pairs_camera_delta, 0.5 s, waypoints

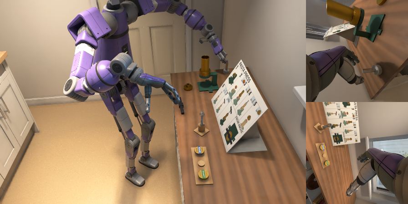R 35 13 1030, 31 95 -9, 93 -28 23, 96, tips 15 -12 123, 21 106 124, 4 106 125, -13 107 122. L 476 -288 1782, 70 60 38, 10 -62 78, 50, tips 15 -14 125, 24 -79 125, 6 -79 125, -10 -40 66. Base. Camera 1014, -9 -79 -61

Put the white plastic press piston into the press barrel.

R: position x=+0 y=+0 z=+0 thumb thumb_x=+0 thumb_y=+0 thumb_z=+0 | L: position x=+15 y=+24 z=+17 grip=-16 thumb thumb_x=+0 thumb_y=-9 thumb_z=-1 index index_x=+0 index_y=+7 index_z=+0 middle middle_x=+0 middle_y=+7 middle_z=+0 ring ring_x=+0 ring_y=+0 ring_z=+1
